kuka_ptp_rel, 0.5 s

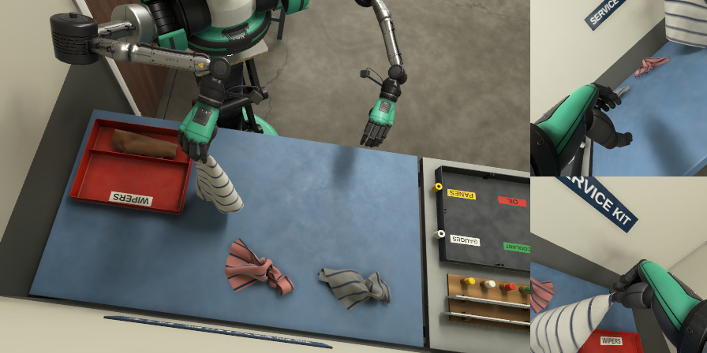R joints 146 49 -123 121 69 -101 105, 471 -264 1247, 24 -25 -94, 63 -69 34, 0, tips 15 43 125, 24 50 126, 4 47 126, -12 47 122, -28 49 109. L joints 39 77 -47 97 131 -35 -63, 518 294 1009, 29 -32 -90, -61 67 -43, 59, tips 15 -10 124, 21 -84 125, 4 -84 125, -13 -84 121, -27 -86 109. Torso joints 330. Base. Camera 848 -331 2083, -29 21 -93, 43 90 7

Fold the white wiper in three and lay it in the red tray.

R: PTP_REL {A1 -0.40, A2 0.10, A3 0.45, A4 1.03, A5 -0.52, A6 1.36, A7 -0.51}
L: PTP_REL {A1 -0.08, A2 -0.30, A3 0.36, A4 -0.96, A5 0.63, A6 -1.15, A7 -1.08}
